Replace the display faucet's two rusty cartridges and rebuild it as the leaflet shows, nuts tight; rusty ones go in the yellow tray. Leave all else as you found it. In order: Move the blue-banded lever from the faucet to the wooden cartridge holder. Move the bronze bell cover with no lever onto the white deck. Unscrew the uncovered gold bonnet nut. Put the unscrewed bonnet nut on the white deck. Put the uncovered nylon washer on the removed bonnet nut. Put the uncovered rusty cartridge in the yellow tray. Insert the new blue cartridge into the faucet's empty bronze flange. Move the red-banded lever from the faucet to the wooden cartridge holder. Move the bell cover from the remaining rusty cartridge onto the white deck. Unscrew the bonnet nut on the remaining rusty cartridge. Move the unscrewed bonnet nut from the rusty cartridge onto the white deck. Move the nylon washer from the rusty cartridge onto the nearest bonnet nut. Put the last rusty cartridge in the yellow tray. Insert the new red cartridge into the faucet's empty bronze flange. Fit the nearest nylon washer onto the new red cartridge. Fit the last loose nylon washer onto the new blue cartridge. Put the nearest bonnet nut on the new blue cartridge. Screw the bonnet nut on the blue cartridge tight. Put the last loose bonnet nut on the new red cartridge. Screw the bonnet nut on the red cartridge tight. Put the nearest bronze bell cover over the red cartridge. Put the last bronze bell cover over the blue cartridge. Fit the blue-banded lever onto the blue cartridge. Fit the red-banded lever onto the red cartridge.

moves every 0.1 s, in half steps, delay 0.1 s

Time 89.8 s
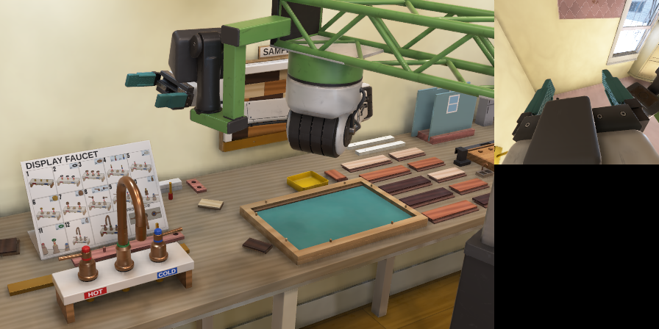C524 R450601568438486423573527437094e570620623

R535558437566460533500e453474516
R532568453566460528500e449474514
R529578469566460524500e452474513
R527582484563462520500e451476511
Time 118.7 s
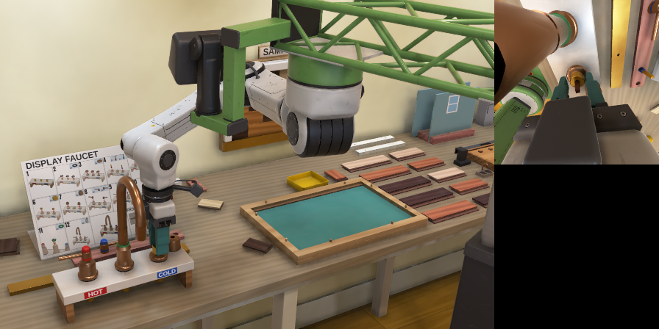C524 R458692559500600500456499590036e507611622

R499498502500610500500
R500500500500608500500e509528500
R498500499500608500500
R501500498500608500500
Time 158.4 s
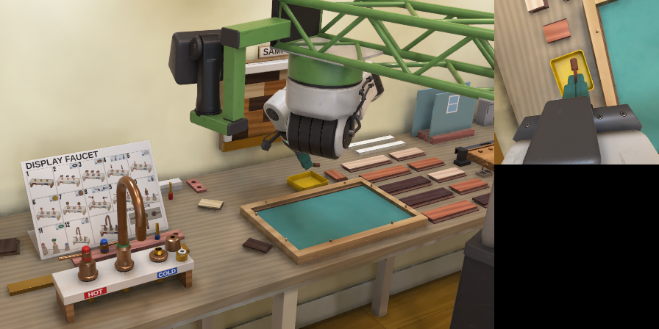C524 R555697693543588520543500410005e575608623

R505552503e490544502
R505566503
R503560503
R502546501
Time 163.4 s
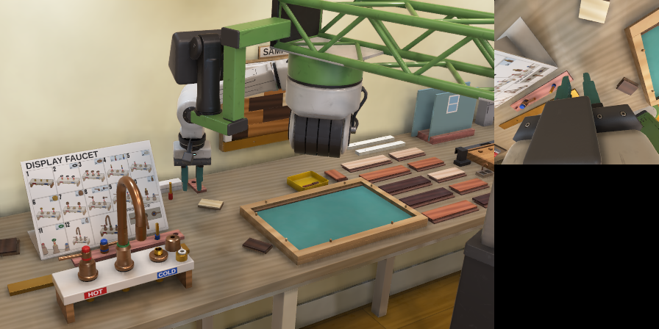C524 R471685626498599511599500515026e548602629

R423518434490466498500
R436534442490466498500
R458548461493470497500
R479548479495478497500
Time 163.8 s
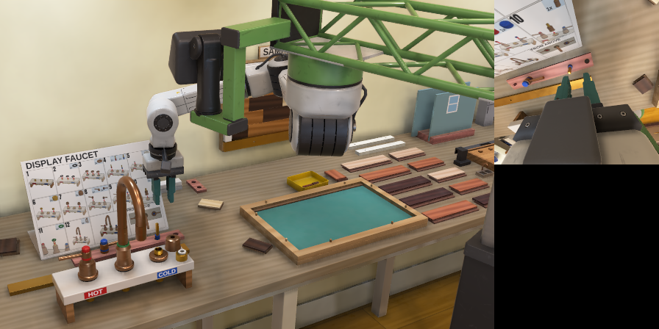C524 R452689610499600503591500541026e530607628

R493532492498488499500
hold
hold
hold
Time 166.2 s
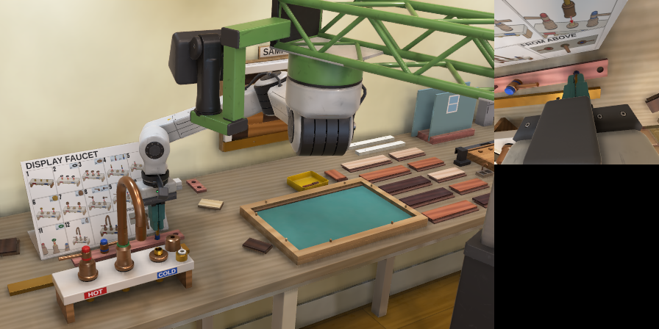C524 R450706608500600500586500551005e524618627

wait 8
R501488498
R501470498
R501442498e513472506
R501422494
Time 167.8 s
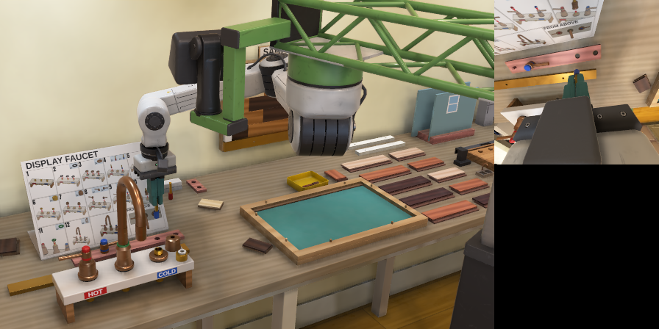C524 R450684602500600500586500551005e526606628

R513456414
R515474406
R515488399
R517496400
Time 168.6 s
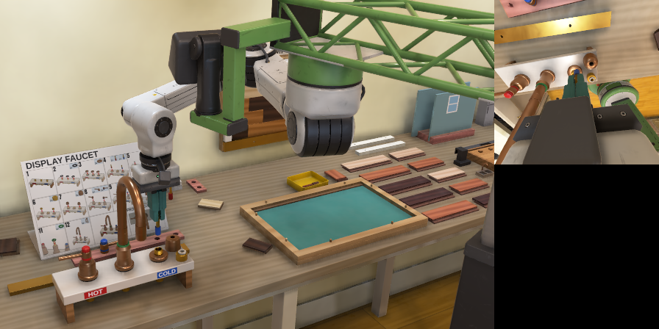C524 R457676564500600500586500551005e512599624

R504518478
R502516492
R501514498
R500512500
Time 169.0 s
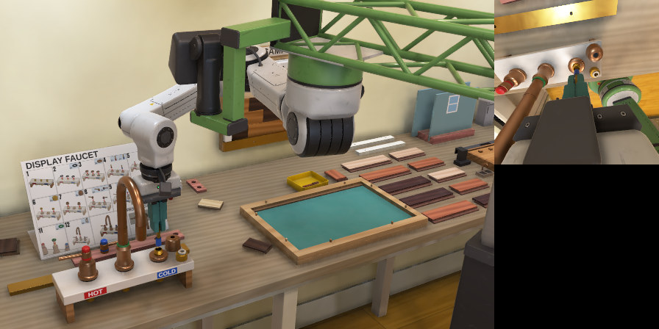C524 R457679560500600500586500551005e507601623

R500510500
R499508502
R500508500
R500506500
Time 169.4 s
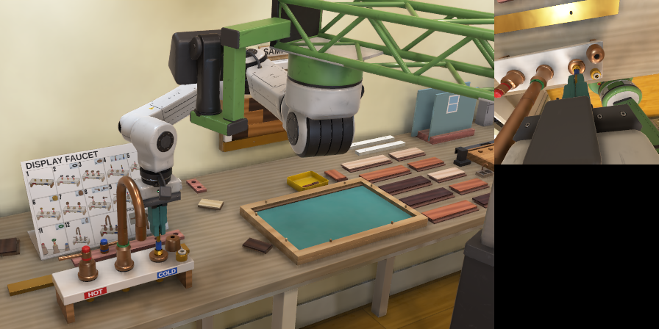C524 R457681560500600500586500551005e507603623

R500504500
hold
hold
hold
R501512498
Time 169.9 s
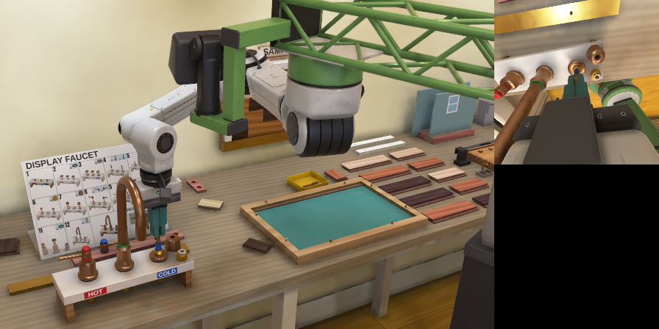C524 R457682560500600500586500551005e507603622

R501522498
R501524498
R503524499
R503526499
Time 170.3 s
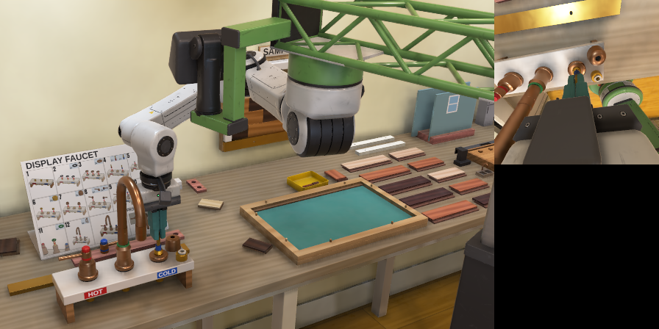C524 R457684560500600500586500551005e506604622

R501524498
R501520498
hold
hold
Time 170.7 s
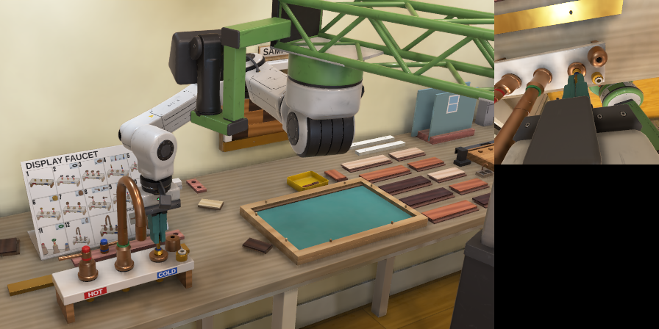C524 R457686560500600500586500551005e506606622

hold
R503516499
R501520498
hold
hold
R503522499
R503526499
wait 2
R501514498
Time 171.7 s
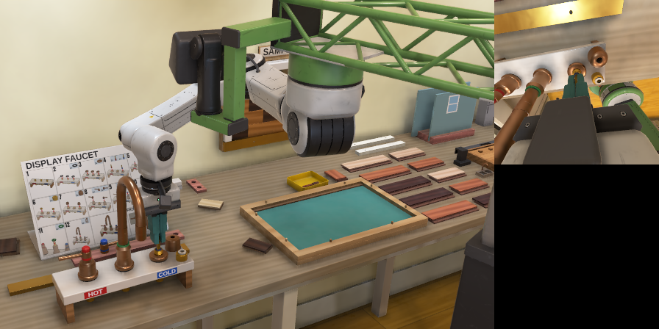C524 R457686560500600500586500551005e506606622

R501504498500500500510
R501500498
hold
hold
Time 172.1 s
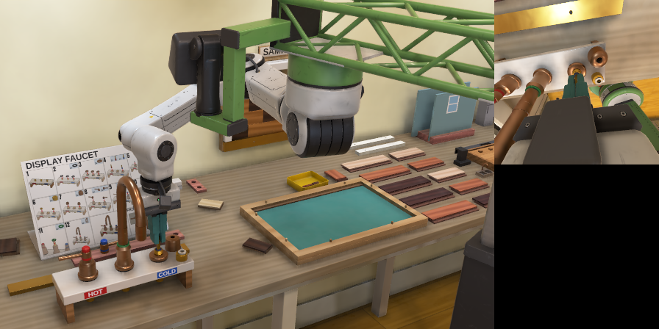C524 R457686560500600501586500551005e506606622

hold
hold
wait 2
R502494501
R502486501
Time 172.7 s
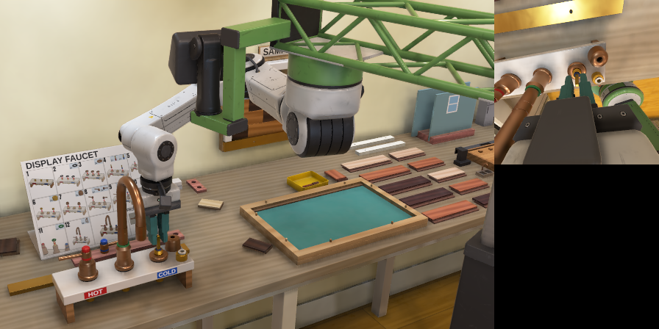C524 R457686559500600500586500551015e506606622

R500476500e505494504
R499466502500502500524
R495446506500514500500
R490428517500526500500
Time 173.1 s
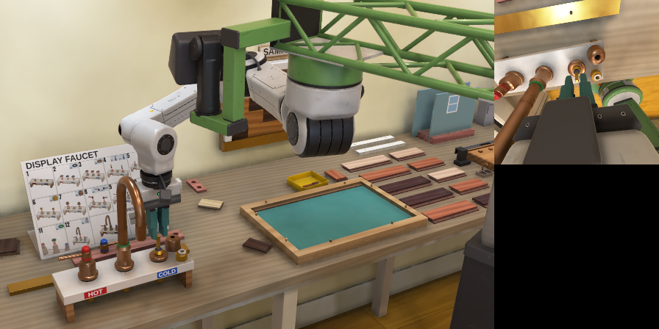C524 R457682560500600500586500551015e507604623

R474438543500534500500
R456460563500536500500
R435482560498538499500
R419494538500538500500
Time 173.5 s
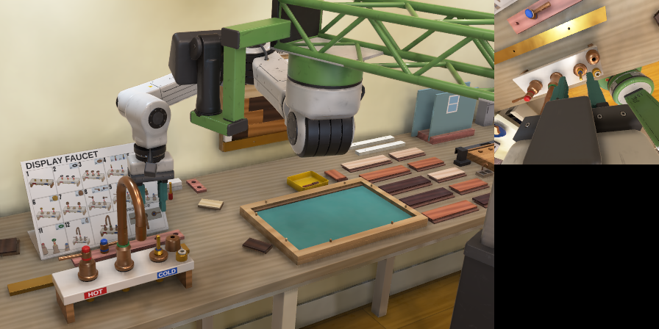C524 R452670568500600500595500530039e511597624

R407500506500538500500
R403500477502536501500
R405500454502536501500
R412500438499536502500
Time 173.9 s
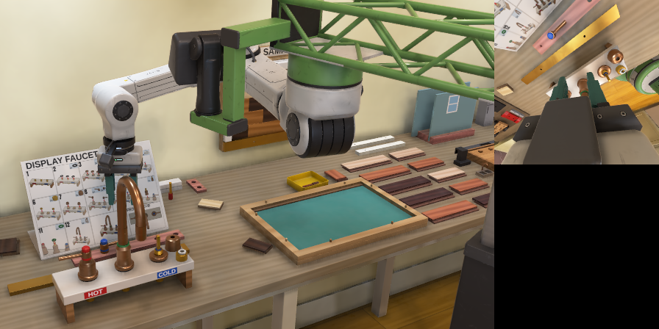C524 R433669571501600500600499503039e499598619

R431500424499536502500
R456500414501538503500
R488500406502538501500
R514502407500536500500
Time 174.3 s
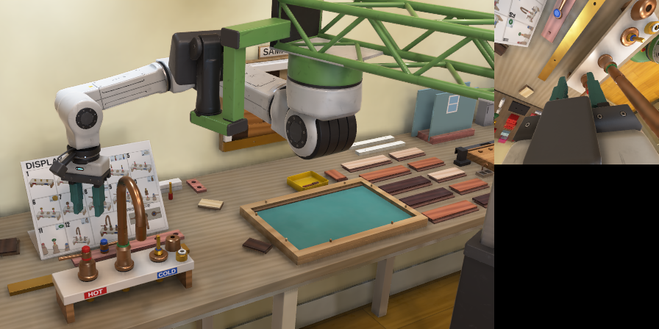C524 R419669556500600500597500476039e482598608

R524514429500528500500
R522526457499522502500
R514520480
R506506492500504500500
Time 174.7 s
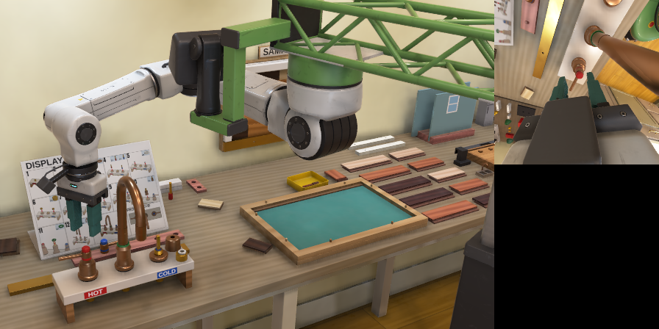C524 R422672541500600500590500456039e476599602

hold
R499500502
hold
hold
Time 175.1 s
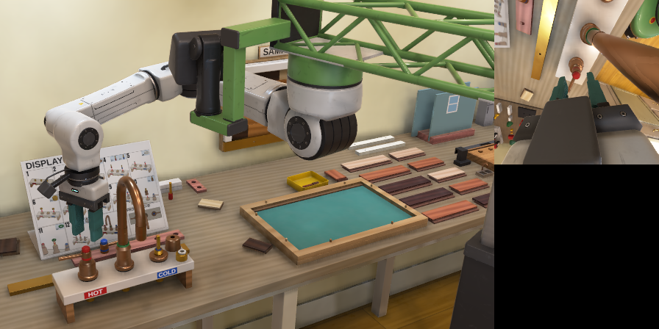C524 R423673540500600500589500454039e475599602

hold
R499514502500502500494
R499530502
R499540502500502500500
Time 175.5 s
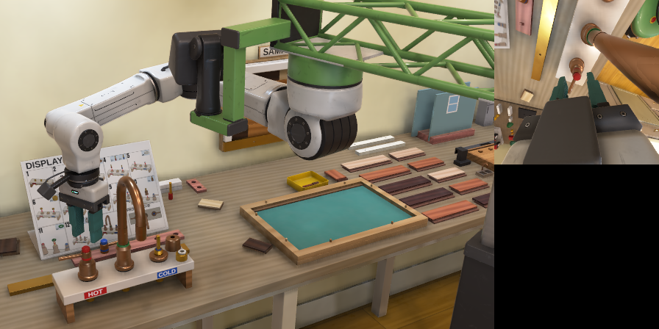C524 R422675540500600500588500453039e475600602

R500540500
R500538500
R500532500
R502520501
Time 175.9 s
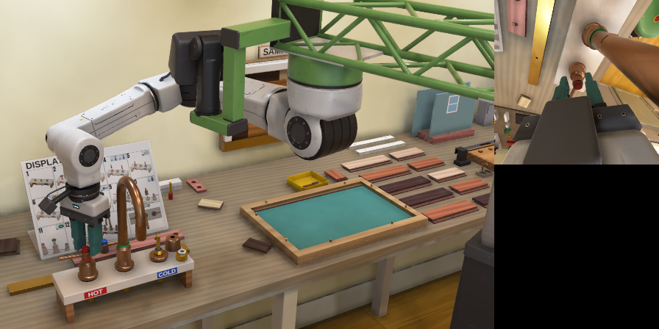C524 R422683540500600500588500453033e475605601

hold
hold
R500498500500500500467
hold
R500500500
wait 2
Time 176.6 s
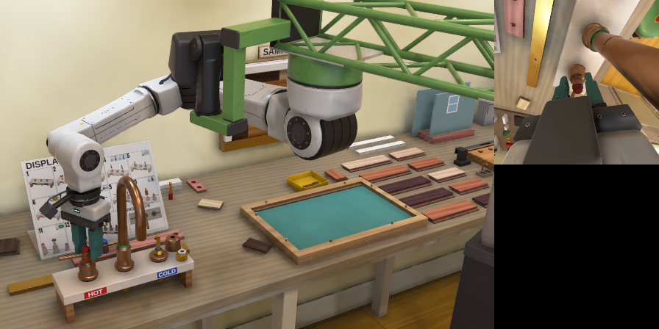C524 R422685541500600500588500453033e475606601

hold
hold
hold
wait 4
R500492500
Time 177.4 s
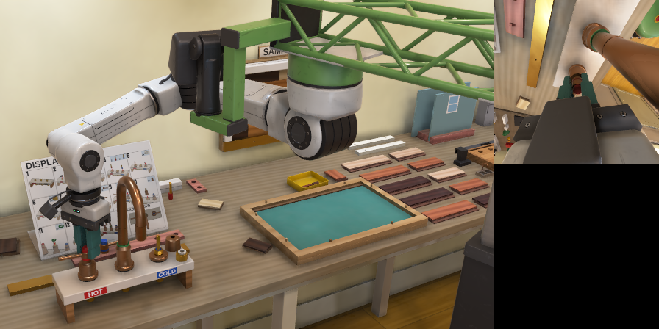C524 R422685541500600500588500453020e475606601

R500482500
R500470500
R497464505
R488464530
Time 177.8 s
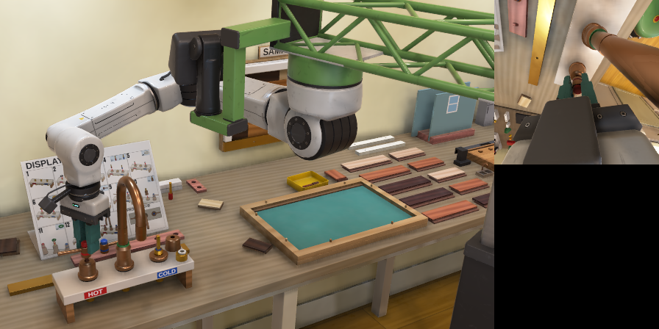C524 R422681541500600500588500453020e475604601

R478470562
R470482585
R464494598
R462502601
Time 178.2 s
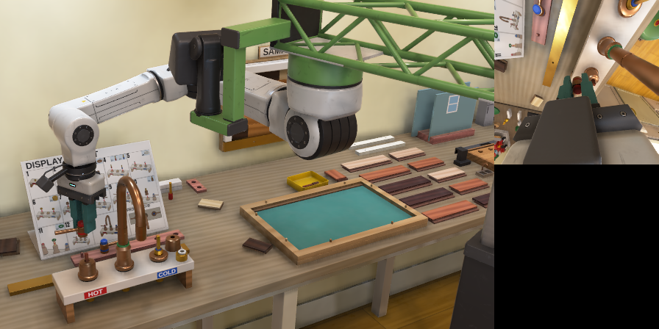C524 R417676554500600500588500453020e479601605

R462508601
R463522600
R466538592
R472562575
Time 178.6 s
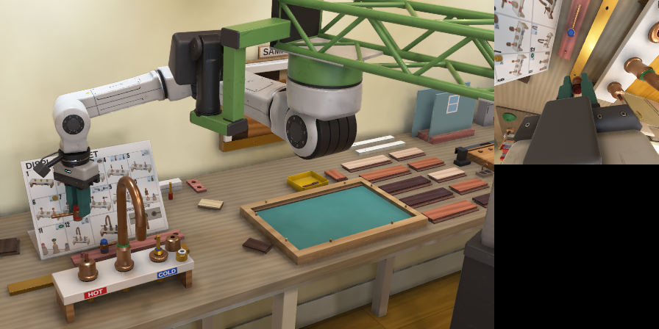C524 R409679576500600500588500453020e483604609

R479578554
R488578530
R494560513
R497532501
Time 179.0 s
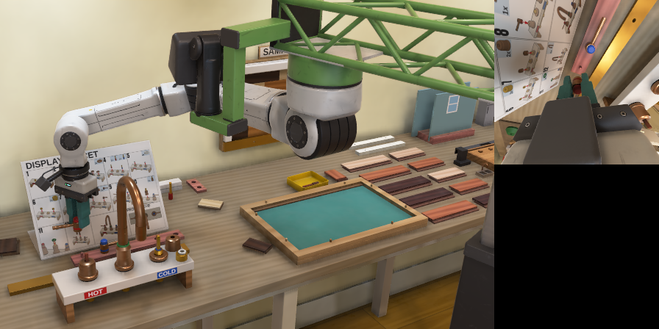C524 R405694586500600500588500453020e482613608

R500510500
hold
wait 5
R498498499
hold
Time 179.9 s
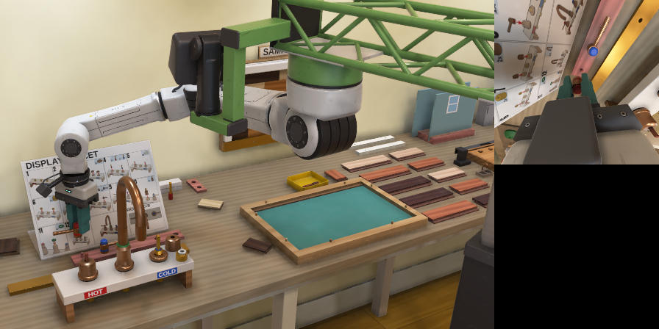C524 R405697586500600500588500453020e482616607

hold
hold
R504516495
R509534491
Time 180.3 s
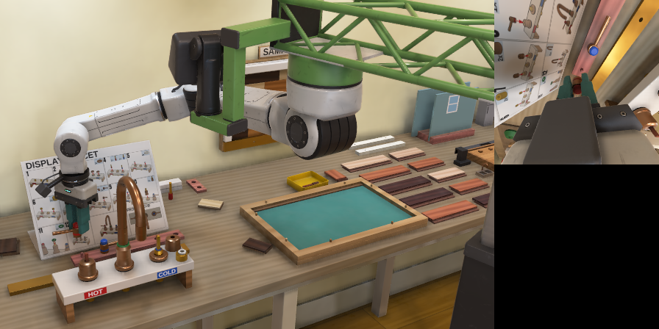C524 R405697586500600500588500453020e482616607

R511544490
R509538491
R505530494
R503520499
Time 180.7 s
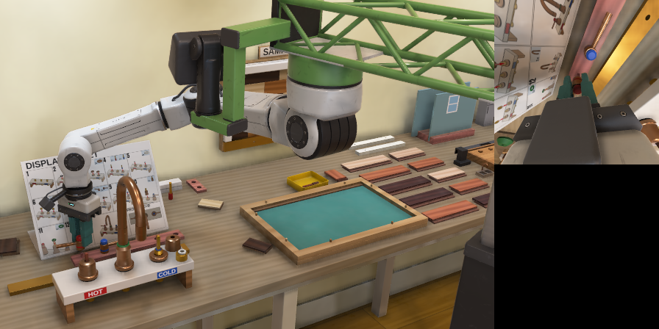C524 R407705584500600500588500453020e482620606

R500512500
R500508500
R500506500
R500506500
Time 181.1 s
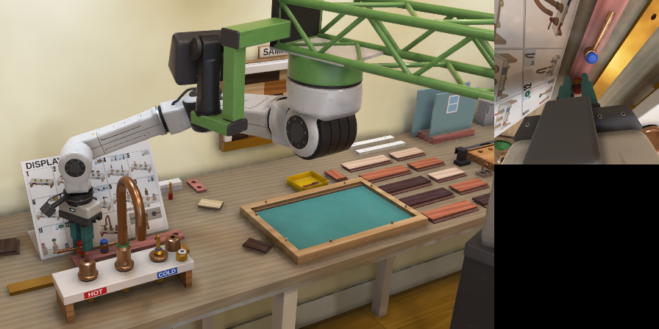C524 R407708584500600500588500453020e482622606

hold
hold
hold
R500504500
R500508500
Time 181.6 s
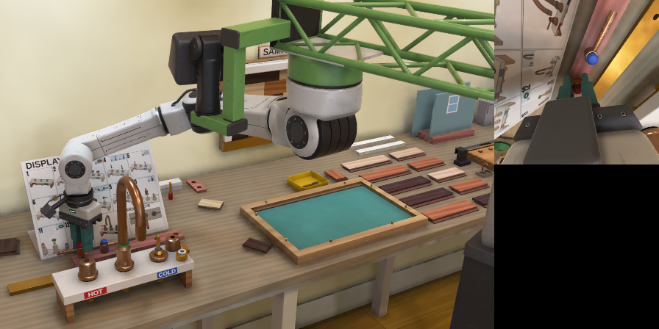C524 R407709584500600500588500453020e482622605

R501510498
R501508498
R500506500
hold
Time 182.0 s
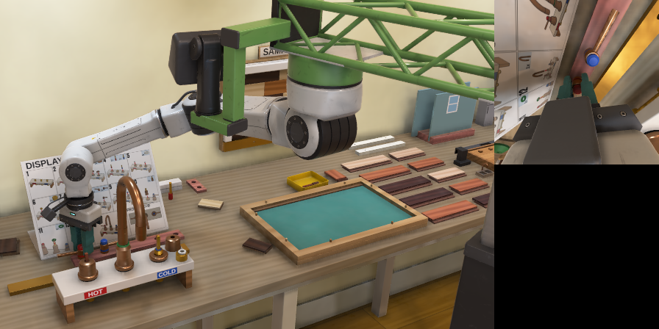C524 R407711584500600500588500453020e482624605

hold
R500502500500500500510
R500500500
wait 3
R500498500
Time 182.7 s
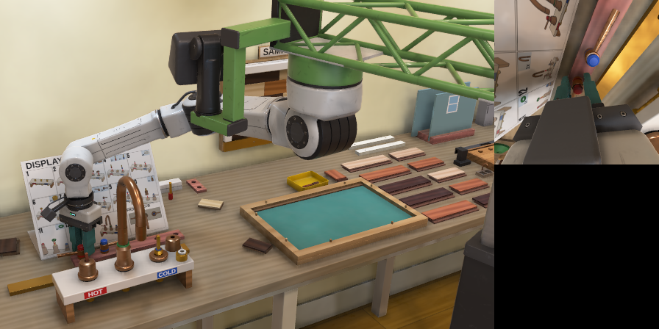C524 R407711584500600500588500453030e482624605

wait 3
R500490500
R500480500
R500468500
R501456498500502500521
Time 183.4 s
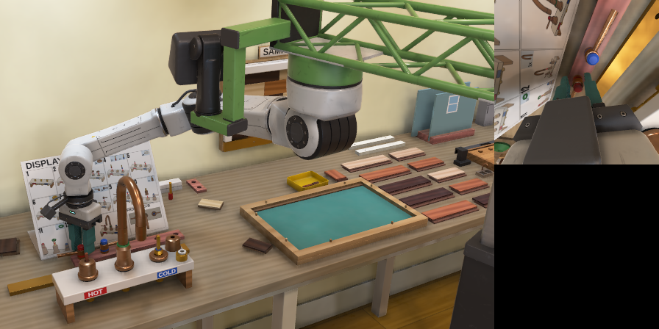C524 R407710584500600500588500453030e482622605

R502434496500506500500
R503414493500508500500
R508406477500512500500
R513408458500514500500
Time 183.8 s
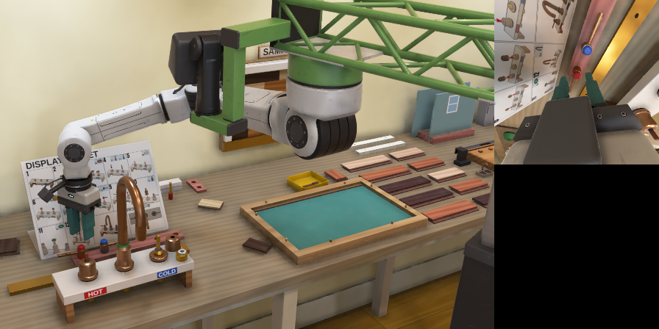C524 R407696583500600500586500450039e483615608

R521422435498516499500
R527440418498516499500e495470497
R533466405500516500500
R533482399500514500500
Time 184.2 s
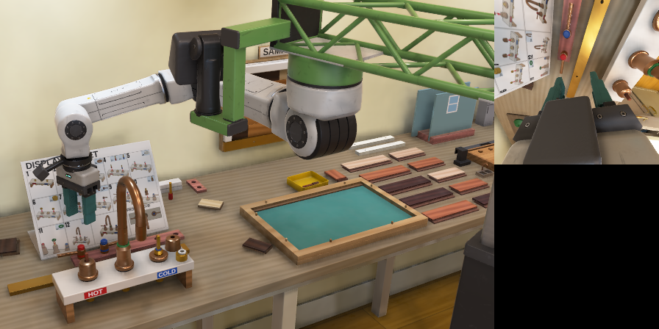C524 R411680571500600500580500441051e483605609

R532494396499512497500
R532500398499512497500
R529514408500512500500
R525528426500512500500
